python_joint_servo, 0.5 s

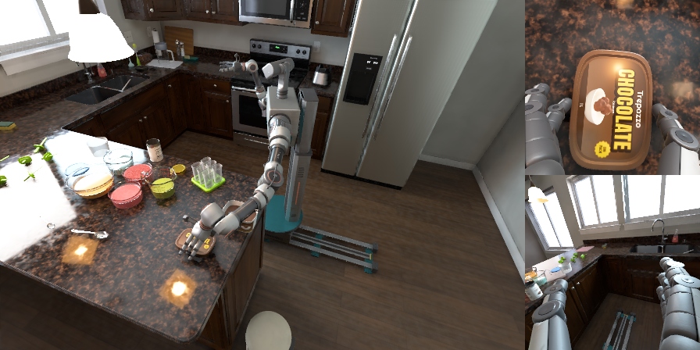R joints 11 52 54 122 -106 75 -88, 474 -513 370, 99 10 -7, 9 -99 -7, 126, tips 0 -75 145, 23 74 147, 0 74 147, -23 74 147. L joints 23 76 -2 38 -90 83 -161, 467 820 24, 41 -15 -90, -34 -94 0, 115, tips 0 67 146, 23 -89 139, 0 -65 147, -23 -89 139. Torso joints 676. Base. Camera 214 1554 1005, -3 -78 -63, -100 1 4
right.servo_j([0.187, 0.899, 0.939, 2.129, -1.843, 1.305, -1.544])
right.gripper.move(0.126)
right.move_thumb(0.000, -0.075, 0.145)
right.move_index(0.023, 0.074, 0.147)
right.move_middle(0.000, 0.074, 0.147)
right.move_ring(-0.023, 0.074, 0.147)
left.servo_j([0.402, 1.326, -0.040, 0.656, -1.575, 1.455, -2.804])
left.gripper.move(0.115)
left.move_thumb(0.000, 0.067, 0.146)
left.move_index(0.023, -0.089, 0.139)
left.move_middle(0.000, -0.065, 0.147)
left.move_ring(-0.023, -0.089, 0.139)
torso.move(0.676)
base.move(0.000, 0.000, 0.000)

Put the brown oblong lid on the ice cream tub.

right.servo_j([0.189, 0.904, 0.937, 2.128, -1.843, 1.305, -1.541])
left.servo_j([-0.063, 1.423, 0.541, 0.887, -1.589, 1.626, -2.640])
left.gripper.move(0.100)
left.move_thumb(0.000, 0.056, 0.148)
left.move_index(0.023, -0.078, 0.145)
left.move_middle(0.000, -0.046, 0.150)
left.move_ring(-0.023, -0.078, 0.145)
torso.move(0.675)
